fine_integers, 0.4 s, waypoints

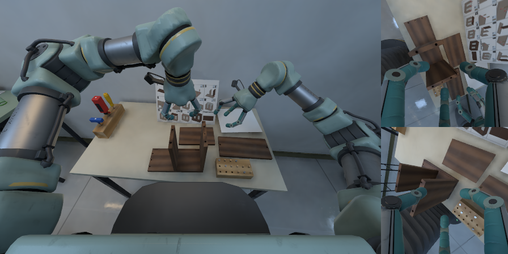R 513 -152 286, 0 56 -83, -9 -82 -56, 69, tips 0 -45 147, 35 20 147, -36 21 147. L 444 33 385, 29 3 -96, 94 18 29, 64, tips 0 40 146, 35 -20 146, -35 -20 147. Base. Head 0 49. Camera 105 -2 686, 66 0 -76, 0 -100 0
51274,-15183,28565,-25396,1107,388,6854,0,-4498,14699,3498,2045,14671,-3572,2074,14670,44428,3336,38535,18592,22491,3137,6371,0,3997,14639,3473,-1965,14641,-3453,-1958,14660,0,0,0,14,8515

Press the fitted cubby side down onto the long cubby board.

49746,-8840,30923,-28591,601,1332,6428,0,-4050,14680,3498,1945,14670,-3472,1974,14670,41977,-2321,34462,16892,24272,2111,6415,0,4018,14644,3503,-1973,14646,-3482,-1972,14665,0,-10,-5,21,8514
